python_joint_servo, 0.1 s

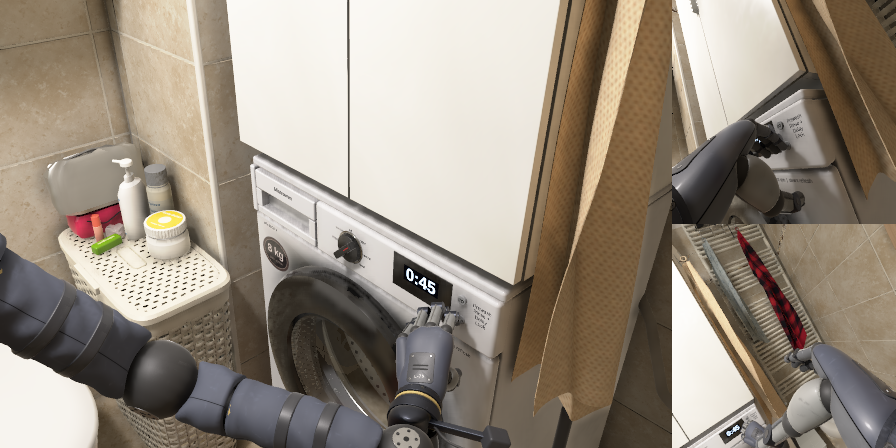R joints 27 31 -21 136 42 -45 77, 469 -27 1026, 16 97 -21, 93 -8 36, 96, tips 15 -12 123, 21 106 124, 4 106 125, -13 107 122, -28 104 102. L joints 36 14 -28 57 -67 -90 109, 650 434 741, 36 77 -53, 7 -59 -81, 60, tips 15 -8 124, 19 -83 125, 4 -85 125, -12 -86 122, -28 -88 109. Torso joints 544. Camera 539 -253 1352, -7 86 -51, 100 7 -1
right.servo_j([0.471, 0.535, -0.368, 2.371, 0.742, -0.794, 1.347])
right.gripper.move(0.096)
right.move_thumb(0.015, -0.012, 0.123)
right.move_index(0.021, 0.106, 0.124)
right.move_middle(0.004, 0.106, 0.125)
right.move_ring(-0.013, 0.107, 0.122)
right.move_little(-0.028, 0.104, 0.102)
left.servo_j([0.627, 0.243, -0.481, 1.000, -1.170, -1.579, 1.904])
left.gripper.move(0.060)
left.move_thumb(0.015, -0.008, 0.124)
left.move_index(0.019, -0.083, 0.125)
left.move_middle(0.004, -0.085, 0.125)
left.move_ring(-0.012, -0.086, 0.122)
left.move_little(-0.028, -0.088, 0.109)
torso.move(0.544)

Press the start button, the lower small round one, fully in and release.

right.servo_j([0.474, 0.532, -0.371, 2.367, 0.740, -0.795, 1.347])
left.servo_j([0.625, 0.246, -0.478, 1.000, -1.163, -1.568, 1.900])
left.gripper.move(0.068)
left.move_thumb(0.015, -0.004, 0.124)
left.move_index(0.023, -0.092, 0.126)
left.move_middle(0.004, -0.089, 0.125)
left.move_ring(-0.012, -0.090, 0.122)
left.move_little(-0.028, -0.090, 0.108)
